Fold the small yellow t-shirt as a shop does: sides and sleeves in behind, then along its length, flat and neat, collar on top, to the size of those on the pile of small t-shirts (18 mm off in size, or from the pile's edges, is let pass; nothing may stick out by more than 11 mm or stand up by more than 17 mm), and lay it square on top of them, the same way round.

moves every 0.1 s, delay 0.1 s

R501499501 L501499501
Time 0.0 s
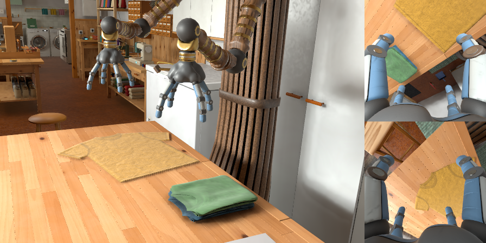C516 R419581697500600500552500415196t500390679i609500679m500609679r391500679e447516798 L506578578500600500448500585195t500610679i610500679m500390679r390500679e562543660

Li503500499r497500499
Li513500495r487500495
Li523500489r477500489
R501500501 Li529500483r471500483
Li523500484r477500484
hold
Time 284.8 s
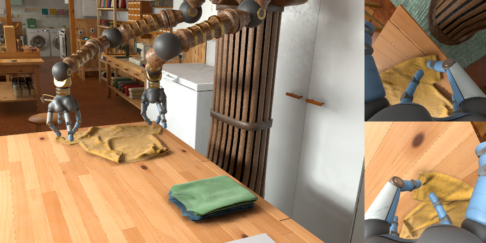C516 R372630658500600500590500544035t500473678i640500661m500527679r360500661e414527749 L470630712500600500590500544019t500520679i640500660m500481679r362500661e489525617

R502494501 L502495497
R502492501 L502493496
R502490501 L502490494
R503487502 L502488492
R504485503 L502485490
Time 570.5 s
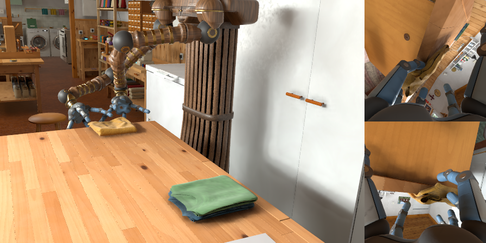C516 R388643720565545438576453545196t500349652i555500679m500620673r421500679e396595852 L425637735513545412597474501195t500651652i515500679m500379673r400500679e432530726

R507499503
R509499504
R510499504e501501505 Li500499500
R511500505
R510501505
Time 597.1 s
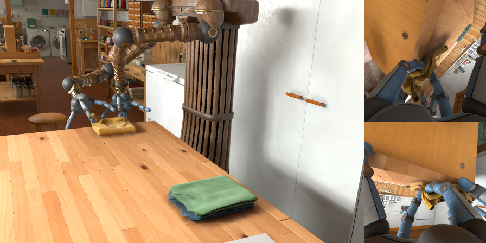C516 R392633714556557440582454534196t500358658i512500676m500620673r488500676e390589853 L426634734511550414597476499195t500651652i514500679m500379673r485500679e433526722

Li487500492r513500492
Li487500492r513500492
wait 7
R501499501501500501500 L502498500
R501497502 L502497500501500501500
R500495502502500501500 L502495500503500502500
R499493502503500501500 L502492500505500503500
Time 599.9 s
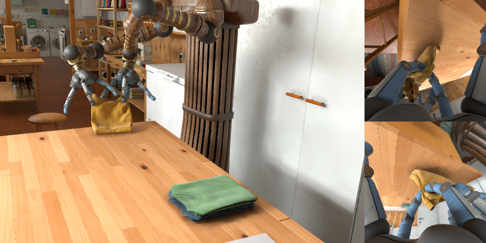C516 R396604704540588474592463514196t500358658i512500676m500620673r488500676e374548826 L432604722493588452600505494195t500651652i512500677m500379673r489500677e468486674

R510482482509500505500 L510483481509500505500e553503459
R510485481508500504500 L510485481509500504500e553503464
R510487482508499504500r512500492 L510487481508500504500e550497473
R510488483508499504500 L509489482507500504500r513500492e548494478
R510488483507500504500 L510489483507500504500i487500492e549495481
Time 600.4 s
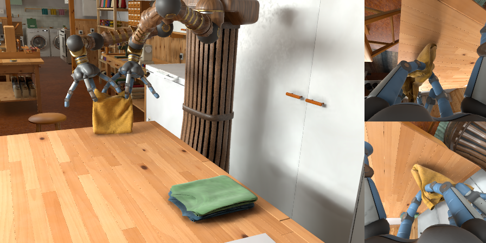C516 R401597694533594489594468510196t500358658i512500676m500620673r489500675e378535806 L437596712485593467599514496195t500651652i512500678m500379673r489500676e496484656

R510490483506500504500r512500492 L510490483507500503500e549495483
R510491482506500504500 L510491482507499503500e548497486
R509492484506500503500 L509492483506499503500e544500489
R509494486506500503500 L508494485505500503500e540501491
R507496489504500503500 L506496489505500503500e534500494
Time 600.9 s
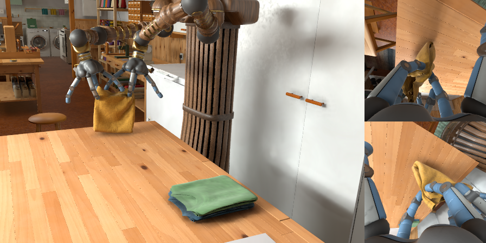C516 R405593685528596500596472506196t500358658i512500676m500620673r489500675e389527789 L442592703481595477598519498195t500651652i513500678m500379673r489500676e521482649

R505496491503500502500 L505497491504500502500e526501496
R503497495502500502500 L504498495e516503497
R503498498 L502499498501500501500
L501499500
R500499501500500500500
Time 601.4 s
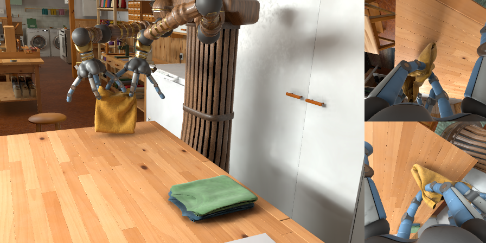C516 R407592681524597504597475505196t500358658i512500676m500620673r489500675e393525783 L444591699478596482597522499195t500651652i513500678m500379673r490500676e530483648

hold
hold
hold
R501499502
R501499503 L500499502
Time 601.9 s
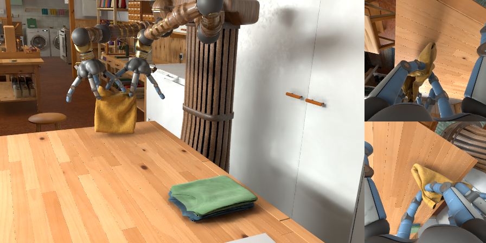C516 R407592681525597505597475505196t500358658i512500676m500620673r489500675e393525782 L444591699478596482597522499195t500651652i513500678m500379673r490500676e531483648

R500499504 L499499503
hold
hold
R500499502
hold
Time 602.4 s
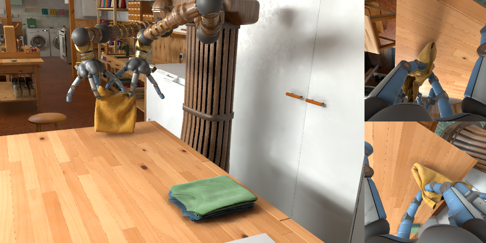C516 R407591681525597505597475505196t500358658i512500676m500620673r489500675e393525783 L443591699478596482597522499195t500651652i513500678m500379673r490500676e530483648

hold
hold
hold
hold
hold
hold
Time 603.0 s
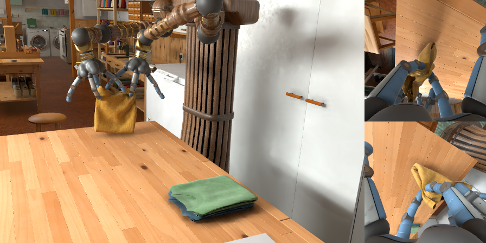C516 R407591681525597505597475505196t500358658i512500676m500620673r489500675e393525783 L443591699478596482597522499195t500651652i513500678m500379673r490500676e530483648

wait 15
R501498502
R501494502e503496497 L501494502e499496500
R500487502e503489496 L501487502e499488500
R500479502e503482496 L500480502e499482500
R501474502e503479496 L500474502e501479500
R501475502e503478496 L501474501e501479500
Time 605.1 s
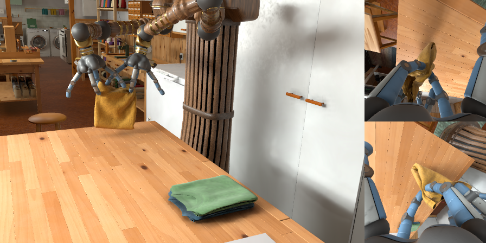C516 R407583681525597505597475505196t500358658i512500676m500620673r489500675e393518783 L443583699478596482597523499195t500651652i513500678m500379673r490500676e530475648

R501477502e504479496 L501478501e500480499
R500477501e504479496 L500478502e499480499
R500478501e504479496 L500478502e499480500
R501480502e503480496 L501480502e499482500
R501480502e503482497 L501481502e499484499
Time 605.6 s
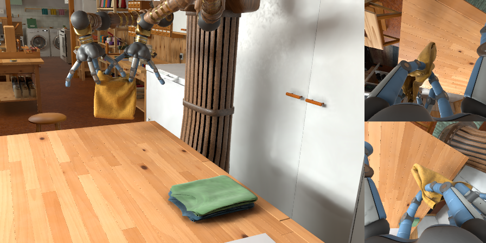C516 R407570681525597505597475505196t500358658i512500676m500620673r489500675e393506783 L443570699478596482597522499195t500651652i513500678m500379673r490500676e530463649

R500482502e503482496 L500483502e498485498
R500488502e504486496 L500488501e497489498
hold
hold
R501500502
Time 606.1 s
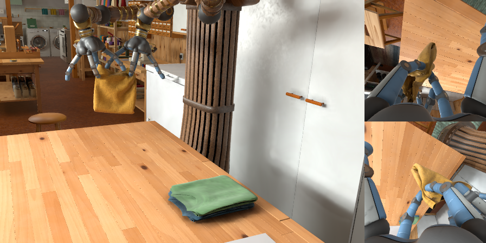C516 R407567681525597505597475505196t500358658i512500676m500620673r489500675e393500783 L443566699478596482597522499195t500651652i513500678m500379673r490500676e530458648

hold
hold
hold
L501499502
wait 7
R500499503500501500500 L500499502500501500500
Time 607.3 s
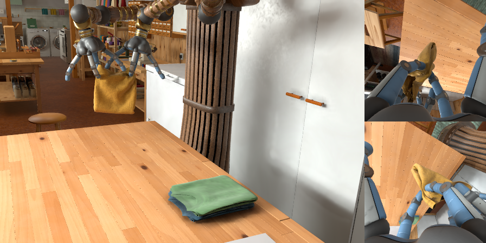C516 R407566681525597505597475505196t500358658i512500676m500620673r489500675e393500783 L443566699478596482597522499195t500651652i513500678m500379673r490500676e530458648

R500499503500502500500
R499499504500502500500 L501499501500502500500
R499499505500503500500 L501499501500503500500
R499499506500503500500 L501499501500504500500
R498499507500504500500 L501499501500504500500i487500492
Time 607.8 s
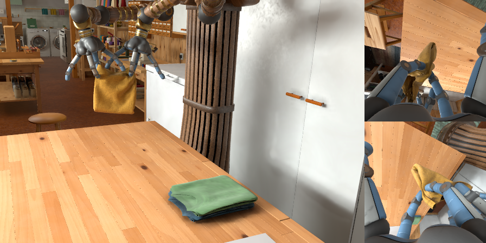C516 R406566683525597504597475500196t500358658i512500676m500620673r489500675e391501785 L443566699477596484597522494195t500651652i513500678m500379673r490500676e531458648

R498499508500505500500 L501499501500505500500
R498499509500506500500 L501499501500506500500
R498500510500506500500 L501499501500506500500
R498500511500507500500 L501499501500507500500
R498499512500508500500 L501499501500508500500e510512496
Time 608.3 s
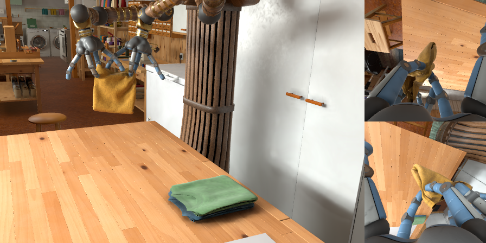C516 R405567687525597501596476489196t500358658i512500676m500620673r489500675e387502791 L444566699475596486596522483195t500651652i513500678m500379673r490500676e535457648

R498499513500508500500 L501499501500508500500e513521493
R498499514500509500500 L502499501500509500500
R499499515501510500500e491499515 L501499501500509500500
R499499517501510499500 L501499502501510500500
R498499517500510499500 L501499502501510500500
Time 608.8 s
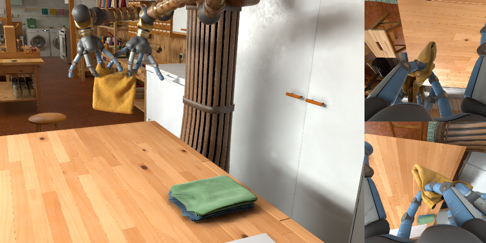C516 R404567693524597497593476472196t500358658i512500676m500620673r489500675e380502800 L444566699474596492592522467195t500651652i513500678m500379673r490500676e541462646

R499500517500510500500 L501499501500510501500
R500500518501510500500 L501499502500510500500
R501500519501510500500 L502499503501511500500
R503500520501510500500 L502499504501511500500
R505499522501511499500e491500521 L504499506501510500500
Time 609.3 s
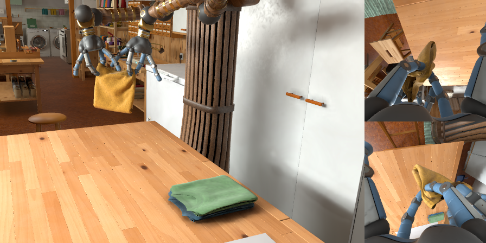C516 R404567703523597493586477454196t500358658i512500676m500620673r488500675e375505811 L444566699472596498583523449195t500651652i513500678m500379673r490500676e546463646

R506499524501511499500e491500522 L504499508500510500500
R507500525501510499500 L505498509500511500500
R509500525501510499500 L505499509501511500500
R510500525501510500500 L506499509501510500500
R511500525501510500500 L506499509501510499500
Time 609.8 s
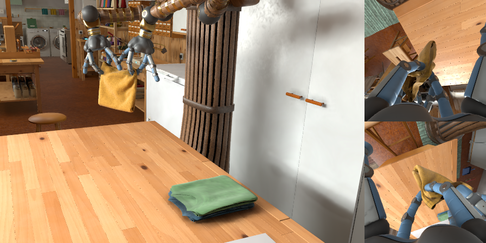C516 R408567715522597490574477437196t500358658i512499676m500620673r488500675e370505824 L447565703473596505571524434195t500651652i513500678m500379673r490501676e549463646

R511499525501511499500 L506499510501511499500e500498500
R511499524501511499500 L505499510501511500500r513499492
R512500523501510499500e496500517 L505499510501511500500
R512500522501509499500 L505499509500510500500
R512500521501509500500 L505499508500510500500
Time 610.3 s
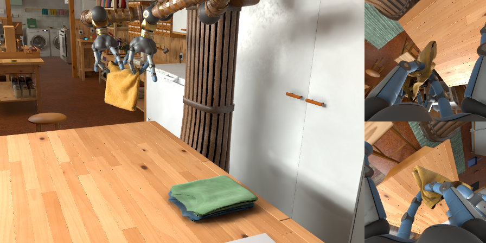C516 R414567728520597486558477422196t500358658i512499676m500620673r488501675e367506836 L450565708475596512555524420195t500651652i513499678m500379673r490501676e550462647

R513500521501510500500 L506499509500510499500
R513500521500510499500 L506499509500509499500
R512499520500509499500 L505499509500509500500i487501492
R512499519501508499500e498501513 L505500509501509500500
R513500517501508500500e499500508 L505500508501508499500
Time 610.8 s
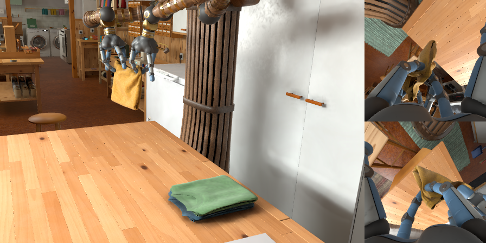C516 R420567738518597484545477413196t500358658i512499676m500620673r488501675e366508844 L452565712478596517541525412195t500651652i513499678m500379673r490501676e551464646

R512500516501507500500e499500508 L504499506500507499500
R511500515500506499500e499500510 L504499506500507500500
R510500514500506499500e500501507 L504499507500507500500
R509500512500506500500 L504499507500506500500
R508499511500505500500 L503499506500505500500
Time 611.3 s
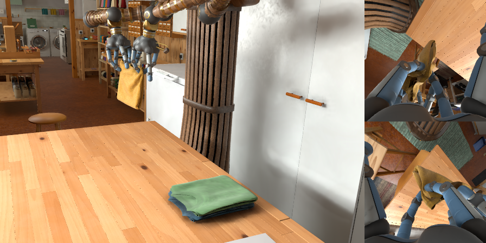C516 R426568744516597482533477408196t500358658i512499676m500620673r488501675e366508849 L455565715481596520530525408195t500651652i513499678m500379673r490501676e550464646

R507499509501504500500 L502499505500504500500
R507500508501503500500 L502500504500503500500
R506500506500502500500 L502500504500502500500e496498500
R504500506500502499500 L502499504500502500500
R502499505 L501499503
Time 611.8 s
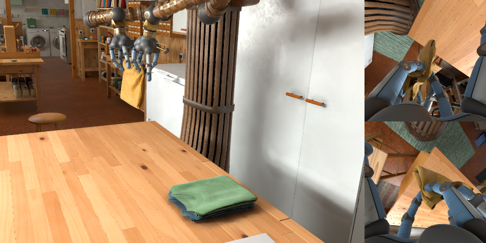C516 R429568748515597482527478406196t500358658i512499676m500620673r488501675e366508850 L456565717482596521524525406195t500651652i513499678m500379673r490501676e550464646

R502499503500501500500 L501500502500501500500
hold
hold
R500500502
L500499502
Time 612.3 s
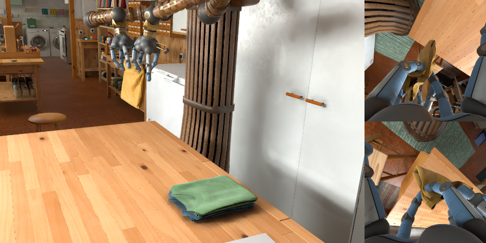C516 R429568748515597482526478406196t500358658i512499676m500620673r488501675e366508850 L456565717482596521523525406195t500651652i513499678m500379673r490501676e550464646

hold
hold
hold
hold
B500501500
B500502500
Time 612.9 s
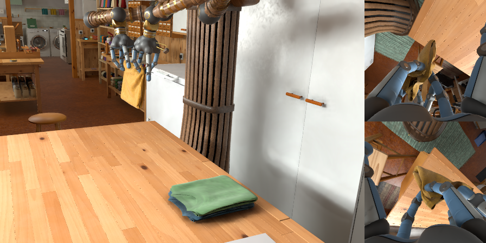C516 R429568748515597482526478406196t500358658i512499676m500620673r488501675e366508850 L456565717482596521523525406195t500651652i513499678m500379673r490501676e550464646

B500504500
B500506500
B500508500
B500509500
B500509500
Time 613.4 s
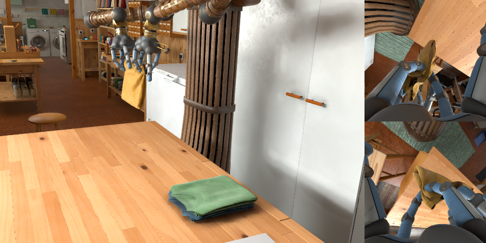C516 R431568745515597482526478406196t500358658i512499676m500620673r488501675e368508847 L457565714482596521523525406195t500651652i513499678m500379673r490501676e551464643

B501509500
B501510500
B500510500
B500510500
B500509500
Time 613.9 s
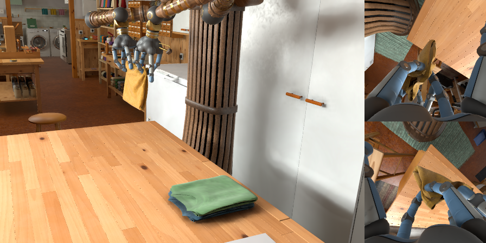C516 R434568740515597482526478406196t500358658i512499676m500620673r488501675e370508843 L460565709482596521523525406195t500651652i513499678m500379673r490501676e554464639

B500509500
B500508501
B500507501
B500505500
B500504499
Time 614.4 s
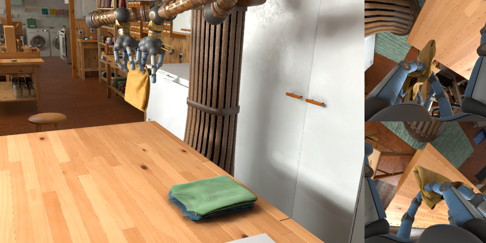C516 R436568737515597482527478406196t500358658i512499676m500620673r488501675e372508839 L462565706482596521524525406195t500651652i513499678m500379673r490501676e556464635

hold
hold
hold
B500501500
hold
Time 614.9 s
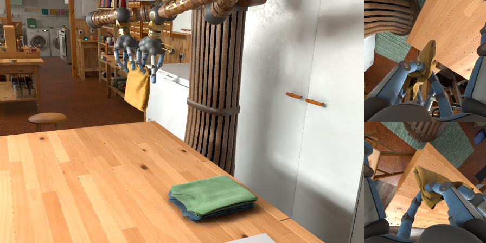C516 R436568737515597482526478406196t500358658i512499676m500620673r488501675e373508839 L462565705482596521523525406195t500651652i513499678m500379673r490501676e557464635

B501501500
B501502501
hold
B500503500
B500503499
